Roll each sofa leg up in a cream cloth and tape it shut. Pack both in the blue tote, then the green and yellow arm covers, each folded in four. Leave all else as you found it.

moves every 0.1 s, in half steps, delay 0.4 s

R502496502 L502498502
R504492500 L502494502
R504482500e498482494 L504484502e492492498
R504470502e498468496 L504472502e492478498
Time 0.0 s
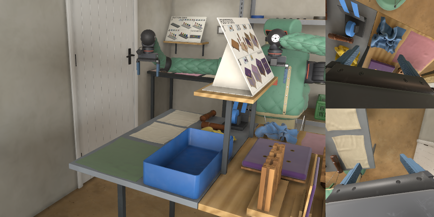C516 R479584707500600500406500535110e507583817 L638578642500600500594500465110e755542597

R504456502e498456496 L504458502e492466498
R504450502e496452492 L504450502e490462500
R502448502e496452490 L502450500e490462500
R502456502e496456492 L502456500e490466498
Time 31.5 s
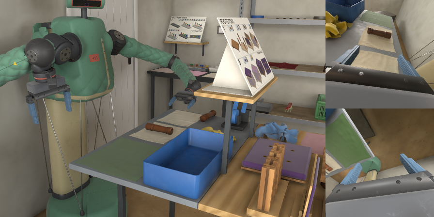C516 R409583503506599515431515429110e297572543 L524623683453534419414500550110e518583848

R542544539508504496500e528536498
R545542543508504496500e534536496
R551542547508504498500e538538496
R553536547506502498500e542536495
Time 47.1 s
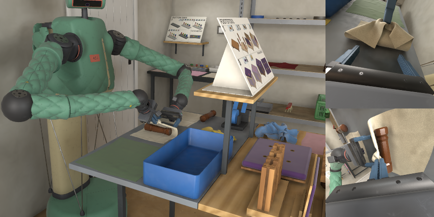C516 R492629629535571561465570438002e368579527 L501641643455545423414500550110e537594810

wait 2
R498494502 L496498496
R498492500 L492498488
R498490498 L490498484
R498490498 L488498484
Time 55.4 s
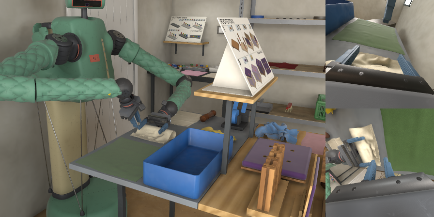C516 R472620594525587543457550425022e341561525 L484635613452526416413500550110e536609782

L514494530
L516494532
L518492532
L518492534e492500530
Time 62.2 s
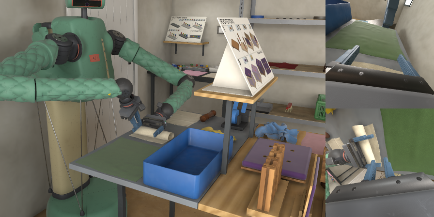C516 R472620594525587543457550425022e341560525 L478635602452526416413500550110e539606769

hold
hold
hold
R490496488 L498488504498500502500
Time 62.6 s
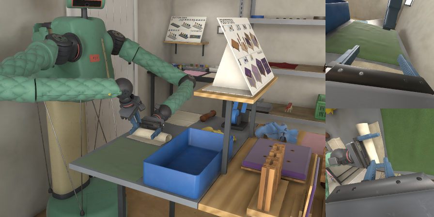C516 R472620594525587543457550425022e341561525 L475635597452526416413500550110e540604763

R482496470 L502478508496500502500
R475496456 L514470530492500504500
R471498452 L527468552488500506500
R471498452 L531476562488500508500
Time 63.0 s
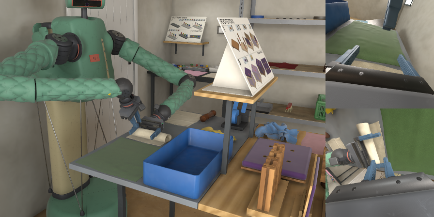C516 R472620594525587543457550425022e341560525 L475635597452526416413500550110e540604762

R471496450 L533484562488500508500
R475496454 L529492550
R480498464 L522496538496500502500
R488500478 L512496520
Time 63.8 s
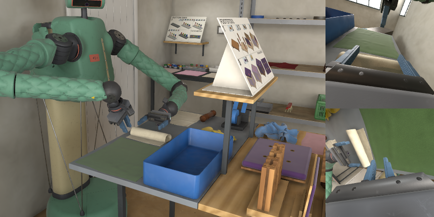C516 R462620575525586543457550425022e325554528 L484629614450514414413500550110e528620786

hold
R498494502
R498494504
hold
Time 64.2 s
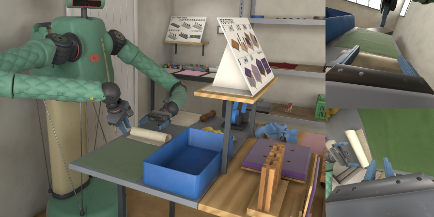C516 R462620574525587544457550425022e325554528 L485629614450514414413500550110e527621787

hold
hold
L494504496
L490512490
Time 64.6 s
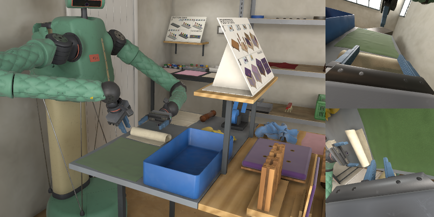C516 R461619574525587543457550425022e325553528 L485629614450514414413500550110e527621787

L492514492
L498512498
hold
L500500504
hold
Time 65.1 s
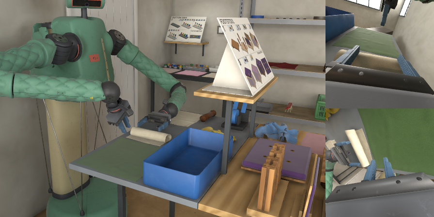C516 R461620574525587543457550425022e325553528 L483631613450514414414500550110e527622785

hold
L496502496
L492504488
L488504482
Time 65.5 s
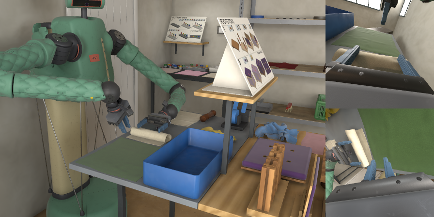C516 R461619574525587543457550425022e325553528 L483632613450513414414500550110e526624785

L486506478
L482506476
L482508476
L482508474
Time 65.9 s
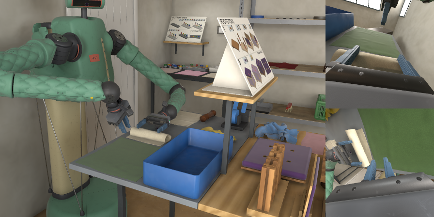C516 R461619574525587543457550425022e325553528 L482632611450513414413500550110e526624783

L482508474
L482506476
L480508474
L480508472e505498460
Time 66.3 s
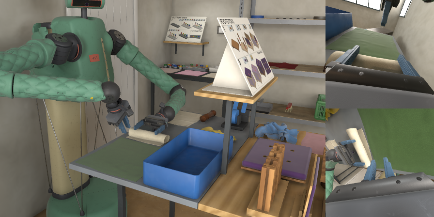C516 R461620574525587543457550425022e325554528 L480632605450513414413500550110e526625777

L482508474e502500462
L482508478e496504466
L484506482e492508470
L486506484e492510472
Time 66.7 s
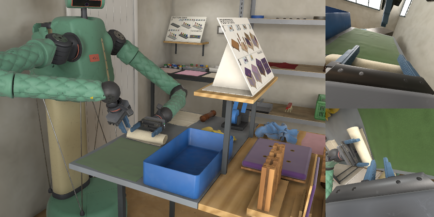C516 R461619574525587543457550425022e325554528 L476633598450513414413500550110e528624770

L486506484e490512474
Le486518484
L494506498
R500498502
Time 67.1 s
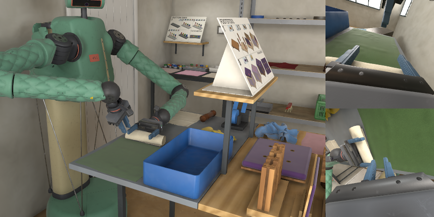C516 R461620574525587543457550425022e325553528 L473633593450514414413500550110e529622763

hold
hold
L496496504
L496482502
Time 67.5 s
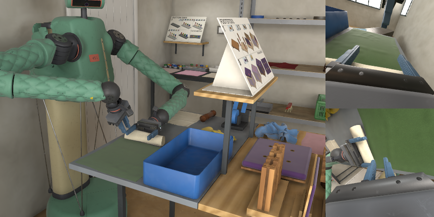C516 R461620574525587543457550425022e325554528 L471633591451514414413500550110e531620760

L504472514500500500500
L516472534
L525478552502500498500
L529488558504500498500
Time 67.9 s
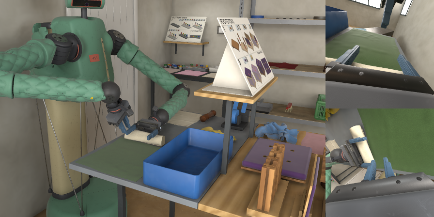C516 R462620574525587543457550425022e325554528 L471633591450515414413500550110e531619760

R496496498 L525496548
R494498492 L516512532
R492498488 L508516514
R490498486 L498516502
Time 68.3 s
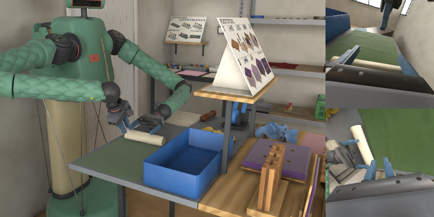C516 R462620574525587543457550425022e325554528 L476628599451516414413500550110e535614766

R488498484 L494508494
R488498484 L490502488
R490496482 L488502484
R490496480 L486502482
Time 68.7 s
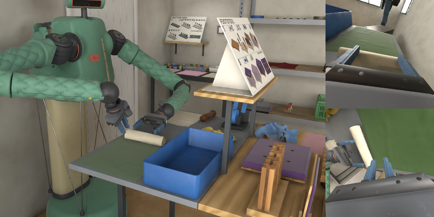C516 R460619572525587543457550425022e323553528 L479631604451517415413500550110e533616774

R488498482 L486502480
R488498484 L484502476
R490496488 L482504474
R492496490 L480506472
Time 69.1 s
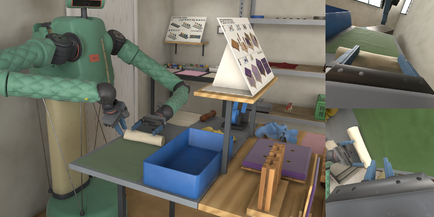C516 R458619568525587543457550425022e321551529 L477632602451516415413500550110e532617772

R496498494 L480504472
L480504472
L480504472
L478506470
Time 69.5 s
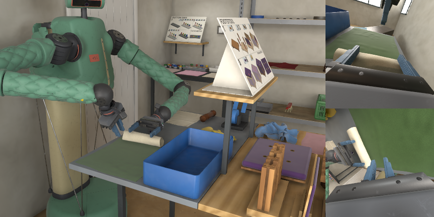C516 R456619564525587543457550425022e318550530 L474632596451516415413500550110e533616765

L480506470
L480504472
L480504474
L480504474
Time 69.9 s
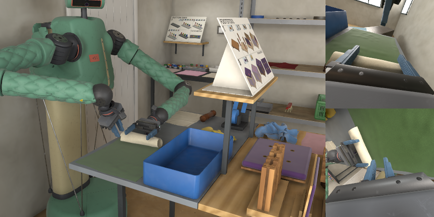C516 R456620563525587543457550425022e318550530 L470633589451517415413500550110e534615757

L482504476
L482502478
L484502480
L486502482e492504470
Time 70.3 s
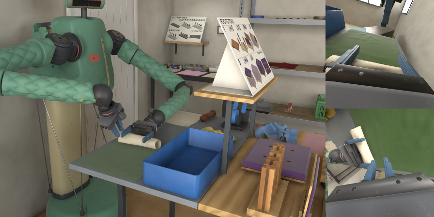C516 R456620563525587543457550425022e318550530 L466633582451517415413500550110e534613749

L488502490e492506480
Le486520492
hold
hold
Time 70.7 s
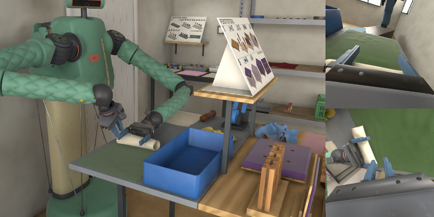C516 R456620563525587543457550425022e318550530 L463634576451517415413500550110e534611742

L500486508502500498500
L502472514504500496500e530436484
L506460522506500494500e520462506
L512462532510500494500e500514532
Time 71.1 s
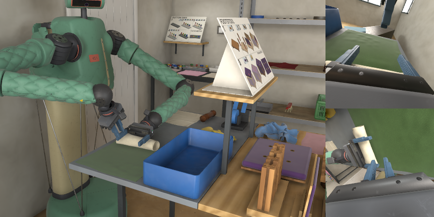C516 R456620563525587543457550425022e318550530 L462634575451518415414500550110e536608738

L517464542512498494500e506504538
L523464548510500494500e520470532
L523474550510500494500e524456528
L527482550512500492500e526452532
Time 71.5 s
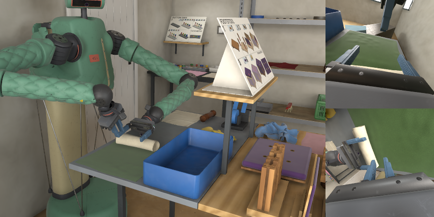C516 R456620563525587544457550425022e318550530 L464629578451523416414500550110e541598738

L527486550512502492500
L525490548510502494500
L523492542508500494500
L518496536508500496500
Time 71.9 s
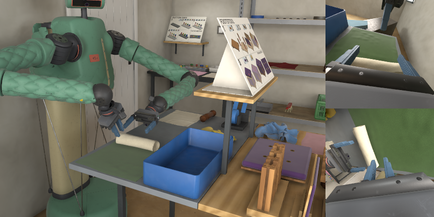C516 R456620563525587543457550425022e318550530 L470623588453532418413500550110e543597749

L508496520
L502496506502500498500
hold
L498498502
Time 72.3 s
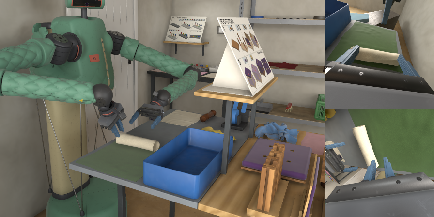C516 R456620563525587543457550425022e318550530 L476622598455541421413500550110e547589757

hold
hold
L510486516498504496500
L524478528496508490500
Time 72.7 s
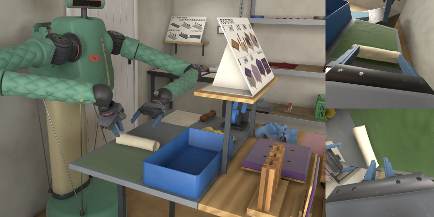C516 R456620563525587544457550425022e318550530 L477622599455542421413500550110e548587759

L534472536496510486500
L537470540496512486500
R498496502 L541470543496512484500
L545472545496512482497e503482544
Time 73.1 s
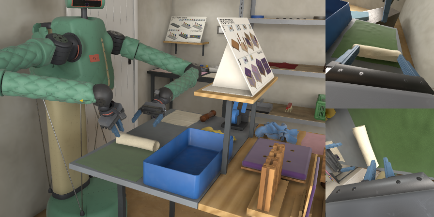C516 R456620563525587544457550425022e318550530 L479620601454543422414503551110e548585760

L549472549496514482500e501486548
L555470553494514482493e497492552
L559470553494516480493
L563472557494516478493
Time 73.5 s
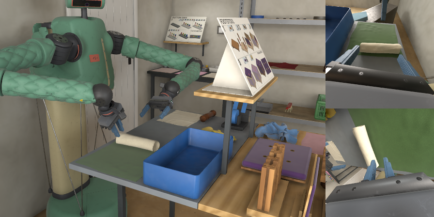C516 R456620563525587543457550425022e317550530 L488615609453546425420514558110e551578770

L567474557494516478493
L573474559494518478493
L573476559494518476492
L577478561494518476493e493484546
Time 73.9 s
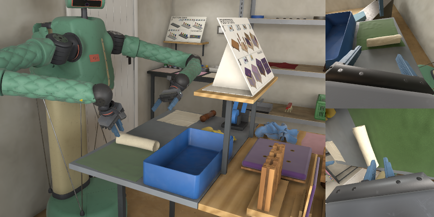C516 R456619563525587543457550425022e317550530 L500609620452550428430528566094e550574782

L579478563494518476493
L579478561494518476493
L585482563492518474492
L583484561492518474493
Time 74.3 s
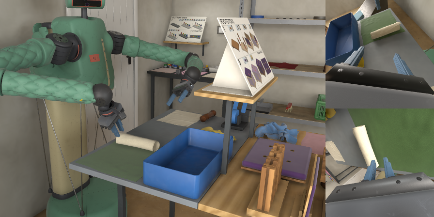C516 R456620563525587543457550425022e317550530 L516604633452556432446542573080e548572795

L587486563494520474493e492490530
L587488561494520476493e494486524
L585490559494518476493
L585492559494518474493
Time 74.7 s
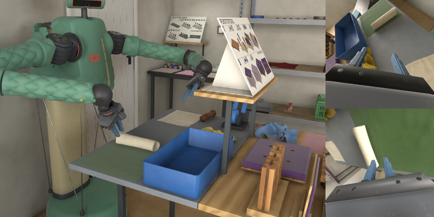C516 R456620563525587543457550425022e317550530 L535600646454561435465554576066e546569806

L587494559494518474492
L585498557494518476500
L581500553494518476493e498494508
L583502551494516476500
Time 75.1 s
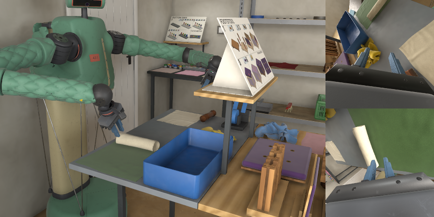C516 R456620563525587543457550425022e317549530 L553598659457567439487562577052e544566814

L579502549494516476493
L577506549494516478500
L575510547494514478497
L571514543496514480500
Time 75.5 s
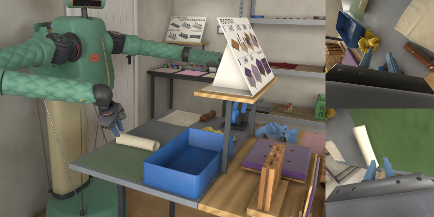C516 R456620563525587543457550425022e317549530 L572598671462571441510566574041e542564819

L568516537496510484500e506502486
L562518533498506490500
L556522529
L548528523500502498500
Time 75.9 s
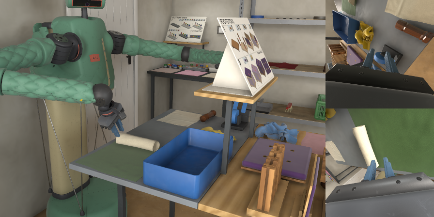C516 R456620563525587543457550425022e317549530 L589600681467575442529566569031e541565821

L538532514
L528532508
L514520504
hold
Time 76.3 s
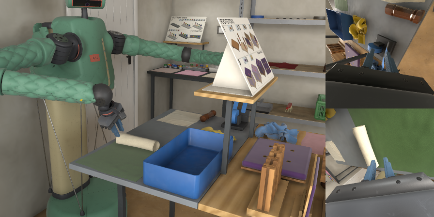C516 R456620563525587543457550425022e317550530 L602605687469576443536565567031e541565820

hold
hold
L498502500
L496506496
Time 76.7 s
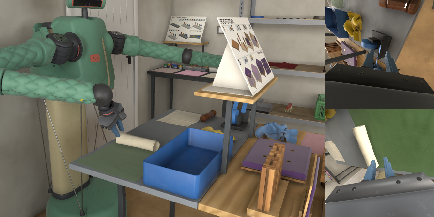C516 R456620563525587543457550425022e317550530 L608611689469576443536565567031e542568817

L494512490
L492516488
L492518488
L492518488
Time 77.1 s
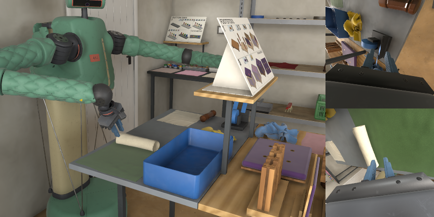C516 R456619563525587543457550425022e317549530 L607612688469576443536565567031e542568817

L494514490
L494508494
L496502498
hold
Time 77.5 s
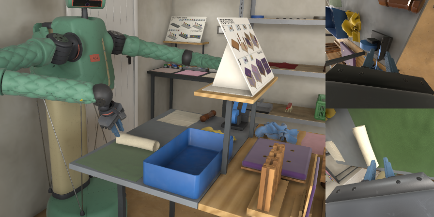C516 R456620563525587543457550425022e317550530 L606616685469576443536565567031e542570815

hold
L500498502500500500493
hold
hold
